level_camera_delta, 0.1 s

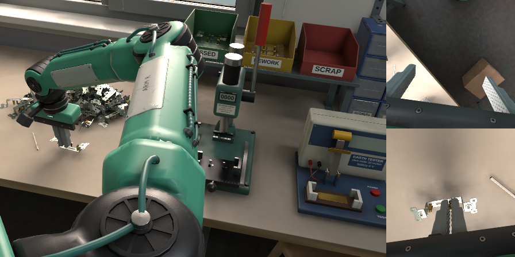R -296 597 850, 5 98 18, -96 -1 29, 4. L -496 216 515, 0 100 0, -83 0 -56, 110. Camera 631, 4 53 85, 100 -7 0

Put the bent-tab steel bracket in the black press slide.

R503474500500500500496 L500500500500500500500
